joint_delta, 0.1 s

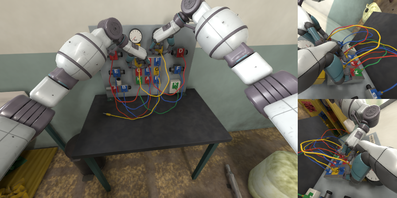R joints 114 26 -47 69 87 -83 -65, 936 -97 343, 40 3 -91, -8 100 0, 10, tips 24 37 133, 26 80 136, 9 54 93. L joints 106 22 -47 77 74 -77 -52, 930 28 262, 41 3 -91, -7 100 0, 10, tips 24 -36 134, 26 -80 136, 8 -55 93. Torso joints 315. Base. Head -3 38. Camera 255 -4 557, 79 -3 -62, -4 -100 0

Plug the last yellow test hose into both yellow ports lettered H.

R502497500494500500497497t500503500i501496500m500500499 L501498500497500500499497t500497500i501504500m500500500
